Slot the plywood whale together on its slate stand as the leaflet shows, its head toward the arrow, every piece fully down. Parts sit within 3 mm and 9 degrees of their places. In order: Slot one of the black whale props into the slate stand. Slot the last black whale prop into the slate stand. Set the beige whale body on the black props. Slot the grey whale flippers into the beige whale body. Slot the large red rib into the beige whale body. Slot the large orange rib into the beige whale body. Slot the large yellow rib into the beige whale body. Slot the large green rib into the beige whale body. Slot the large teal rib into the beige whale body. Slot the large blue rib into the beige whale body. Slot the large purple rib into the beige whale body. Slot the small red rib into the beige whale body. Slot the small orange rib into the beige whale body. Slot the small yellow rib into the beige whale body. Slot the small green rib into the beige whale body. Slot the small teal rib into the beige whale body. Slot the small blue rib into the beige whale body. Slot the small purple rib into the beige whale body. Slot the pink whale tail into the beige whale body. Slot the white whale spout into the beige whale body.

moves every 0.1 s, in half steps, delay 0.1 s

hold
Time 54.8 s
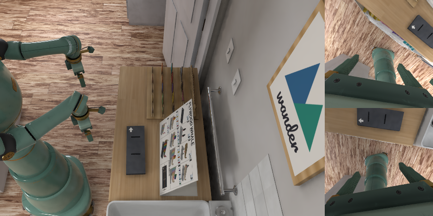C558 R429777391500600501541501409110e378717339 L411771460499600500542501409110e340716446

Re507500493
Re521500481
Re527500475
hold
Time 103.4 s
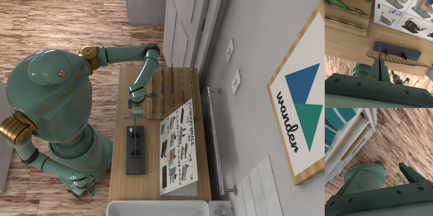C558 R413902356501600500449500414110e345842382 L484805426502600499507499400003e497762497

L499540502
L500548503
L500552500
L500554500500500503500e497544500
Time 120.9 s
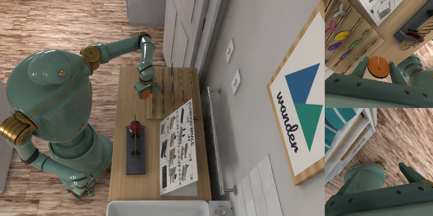C558 R413902356501600500449500414110e345842382 L491804452502600501414502450057e489772521

L463484376497546500500e551478377
L465482377497546500500e540476374
L467486384497544500500e527480379
L471502406497536500500e513500402
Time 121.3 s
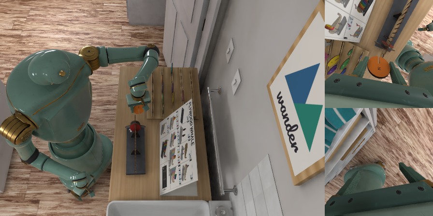C558 R413902356501600500449500414110e345842382 L484801430502600500403502477057e496768501

L479518436497524500500e504522432
L489524467497512500500
L498522489
hold
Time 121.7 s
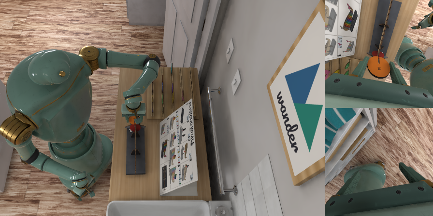C558 R413902356501600500449500414110e345842382 L480804418501600500400501492057e498769485

L499504502
hold
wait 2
L500498500500502500500
L500500500
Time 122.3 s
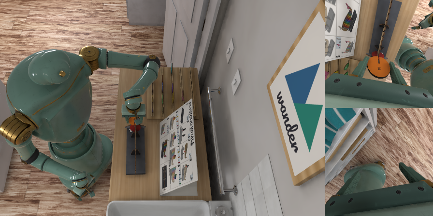C558 R413902356501600500449500414110e345842382 L480805418501600499400501492057e498771485

L498512499
L498526499500500503500
L498532499
L500534500
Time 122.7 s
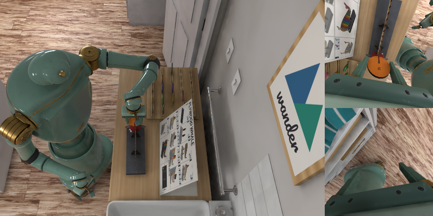C558 R413902356501600500449500414110e345842382 L480808417501600500400501493057e498773485

L499542502
L499550502
L499554502e488552504
L500554500
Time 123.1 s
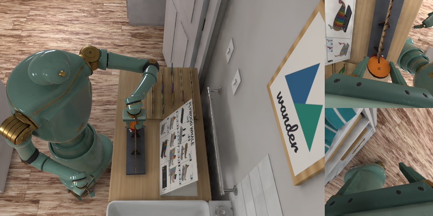C558 R413902356501600500449500414110e345842382 L480817417500600500400500493057e497780486

L500552500
L500550500
L500538500
L497524500
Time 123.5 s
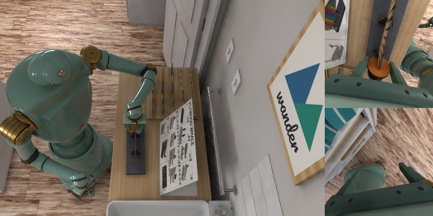C558 R413902356501600500449500414110e345842382 L481828417500600500400500493057e494790487

L497510500
hold
hold
L500498500500500500514
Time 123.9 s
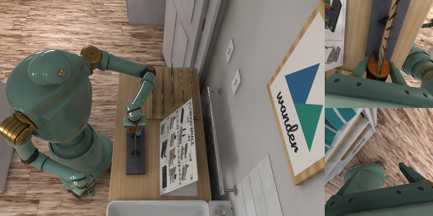C558 R413902356501600500449500414110e345842382 L480832417500600500400500493057e493793487

L500498500500500500510
hold
hold
L499496502
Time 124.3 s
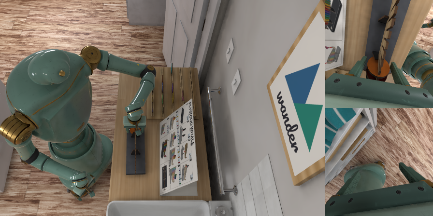C558 R413902356501600500449500414110e345842382 L481831417500600500400500493067e493792487

L499478502
L502454501
L505430503500498500500e517448497
L511418513502492501504e517436504
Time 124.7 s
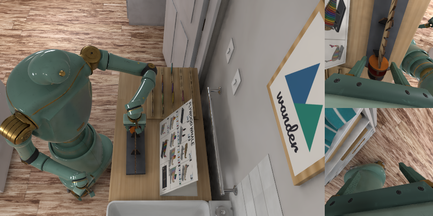C558 R413902356501600500449500414110e345842382 L481823418500600500400500492067e495786487

L531436539502472501500e509444539
L554462565500452500497
L569488586500440500500
L576502593500436500500
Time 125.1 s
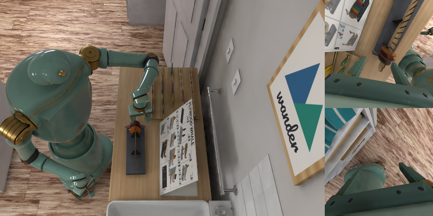C558 R413902356501600500449500414110e345842382 L489814427500600499405500469071e496778495

L579508595500432500500
L579508595501432498500e469496586
L578508594503434500500
L578508594503434500500
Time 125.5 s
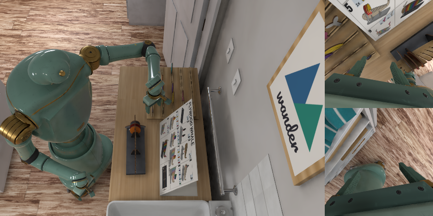C558 R413902356501600500449500414110e345842382 L508815450500600499435499424068e490775519

L578508594501434498500
L578508594501434498500
L576508593501434498500
L572510588501438498500
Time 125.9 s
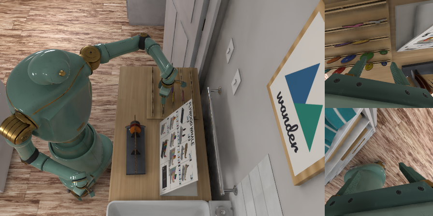C558 R413902356501600500449500414110e345842382 L522817467500600499473499404068e485773527

L554522565501454498500
L536532543501470498500
L518532520501486498500
L505522506
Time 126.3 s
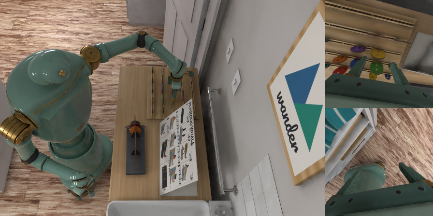C558 R413902356501600500449500414110e345842382 L533823480500600500504500400068e482773531

hold
hold
hold
hold
L498522499
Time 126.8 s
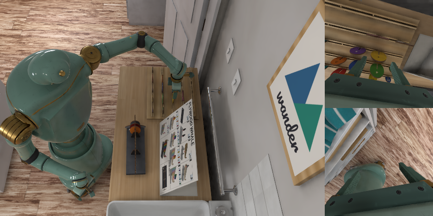C558 R413902356501600500449500414110e345842382 L533824480501600500504500400068e482774531

L498548499
L497562500
L497560500
L497544500
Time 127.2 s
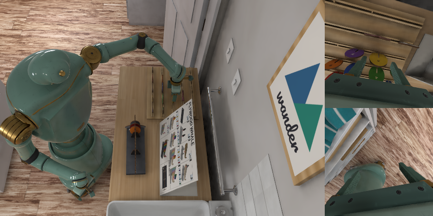C558 R413902356501600500449500414110e345842382 L533832480500600500504500400068e482776531

L498526499
L500510500
L500502500498500499492
hold
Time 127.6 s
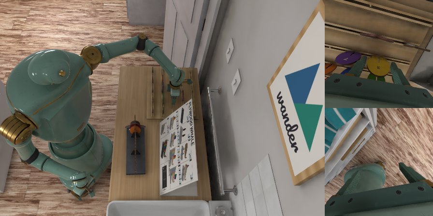C558 R413902356501600500449500414110e345842382 L533839479500600500504500400068e482779531

hold
L500500500500500500492
hold
hold
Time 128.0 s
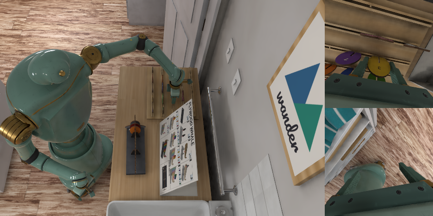C558 R413902356501600500449500414110e345842382 L533839480501600499504499400057e481779531

L498496499
L498476499500500500492
L500452500
L500426500
L498408499
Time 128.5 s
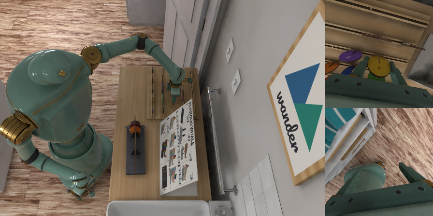C558 R413902356501600500449500414110e345842382 L533833479501600499503499400057e481776531

L495404494502504501500
L487408484502510501500
L465428456502528501500
L442450427500548500500
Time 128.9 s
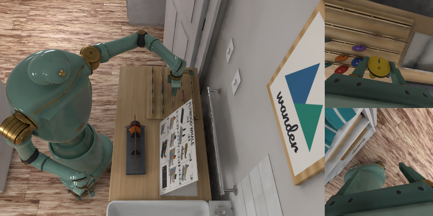C558 R413902356501600500449500414110e345842382 L532815478501600500500500400057e482771531

L428470408502560501500
L421478400500566503500
L420480399500566503500
L420482402499566502500
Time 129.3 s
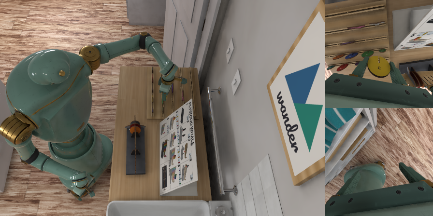C558 R413902356501600500449500414110e345842382 L518807461502600500462501408057e487770524

L420482402499566502500
L421482400499566502500e533502415
L421482400500566500500e531502404
L423482401500566500500
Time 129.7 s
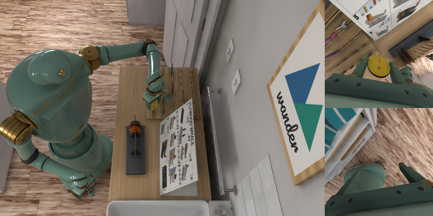C558 R413902356501600500449500414110e345842382 L500803438501600500420501440057e495769504

L423482404499564502500e519480401
L427486409499560502500e512484403
L442502430497548500500e503506419
L460520452497532500500e499524446
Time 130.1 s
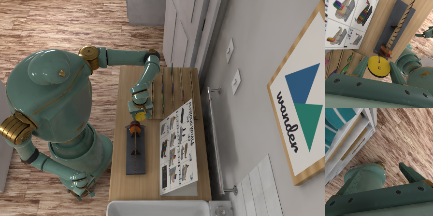C558 R413902356501600500449500414110e345842382 L486800420501600500403501477057e498767488

L480524476497516500500e498526474
L493520493500506500500e500520490
L498508499
hold
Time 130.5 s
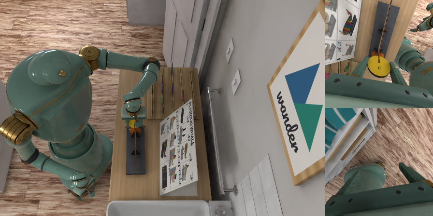C558 R413902356501600500449500414110e345843382 L480805413501600499400501493057e498771480

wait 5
L499500502
hold
hold
hold
L499512502499500502500
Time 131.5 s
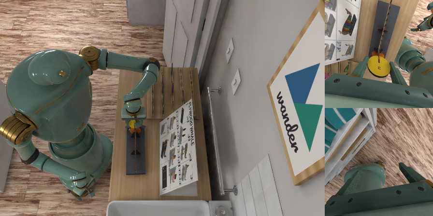C558 R413902356501600500449500414110e345842382 L480805413501600499400501492057e498771480

L499526504499500504500
L499532504
L499536502
L498542499
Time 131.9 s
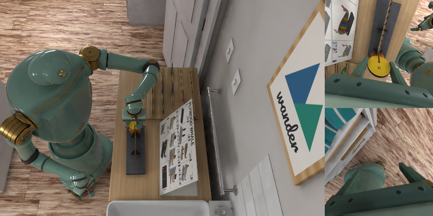C558 R413902356501600500449500414110e345842382 L480810414499600499400499492057e497775482

L500550500e490548503
L500554500e488552504
L500554500e487550505
L497552500e487546505
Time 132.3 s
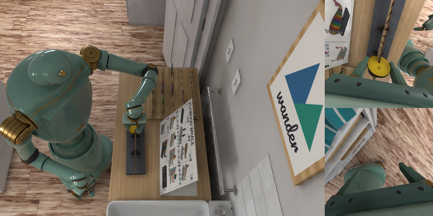C558 R413902356501600500449500414110e345842382 L481821414499600500400499492057e496784482

L499550502e487542505
L500538500e488532504
L500524500
hold
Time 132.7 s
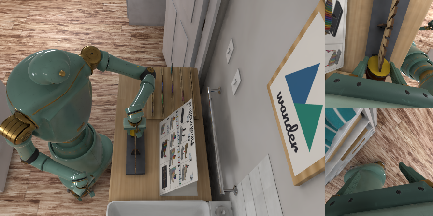C558 R413902356501600500449500414110e345842382 L481831414499600500400499492057e493793483

hold
hold
hold
L500500500500500500514
L500500500500500500510
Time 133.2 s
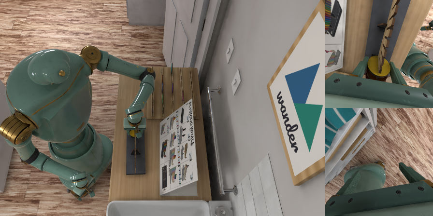C558 R413902356501600500449500414110e345842382 L481831414499600500400499492057e492794483

hold
hold
L497494500
L499474502
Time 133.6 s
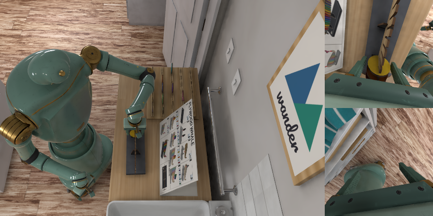C558 R413902356501600500449500414110e345842382 L481831414499600500400499492067e492794483

L502450501
L504426508502496501500
L511416520502486501500e520428514
L529438552500462500500e511444554
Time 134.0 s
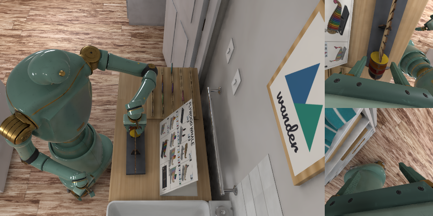C558 R413902356501600500449500414110e345842382 L481820415499600500400499490067e495786483

L548472585500442500500e499466595
L560496606500428500500e486480617
L561506607500426500500e475484615
L562510610503424500500e466488613
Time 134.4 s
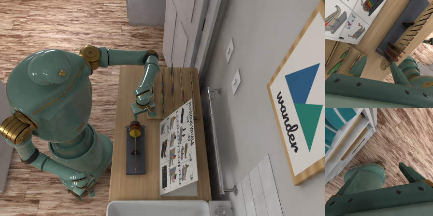C558 R413902356501600500449500414110e345842382 L492814433500600499414499449067e495777500

L562510610503424500500
L562510610503424500500
L563508608501426498500
L561508607501426498500
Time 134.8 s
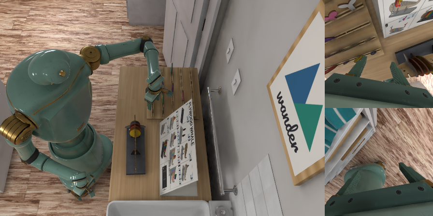C558 R413902356501600500449500414110e345842382 L507817458501600499459499409067e485773527

L558512605501428498500
L545522581501444498500
L531532556501462498500
L516530529501480498500
